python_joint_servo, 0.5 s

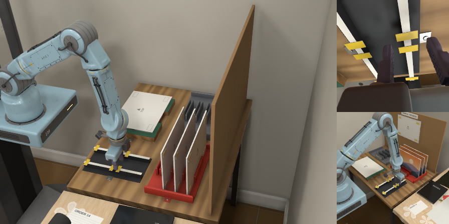R joints 4 51 -2 118 8 13 -20, 498 -44 65, 0 0 -100, 1 -100 0, 44. Torso joints 581. Base. Camera 1095 -1105 1181, -28 75 -60, 95 32 -4
arm.servo_j([0.069, 0.890, -0.043, 2.059, 0.141, 0.223, -0.354])
arm.gripper.move(0.044)
torso.move(0.581)
base.move(0.000, 0.000, 0.000)

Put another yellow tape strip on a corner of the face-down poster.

arm.servo_j([0.084, 0.952, -0.029, 2.049, 0.154, 0.161, -0.343])
